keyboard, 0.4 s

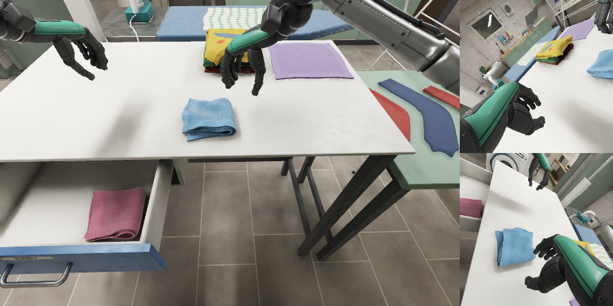R 28 284 442, 0 100 -4, -85 2 52, 51, tips 15 14 125, 21 80 126, 4 80 126, -12 80 122, -28 83 109. L -319 269 488, 12 98 14, -43 18 -89, 23, tips 15 -28 124, 21 -66 125, 4 -66 125, -13 -66 122, -28 -69 109. Base. Head 0 42. Camera 1282, 0 76 65, 100 0 0

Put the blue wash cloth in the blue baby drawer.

R> a59 f11 s5 q15 l3 z8 thumb 0 -2 0 index 0 3 0 middle 0 4 0 ring 0 3 0 little 0 5 0 L> a2 r1 w1
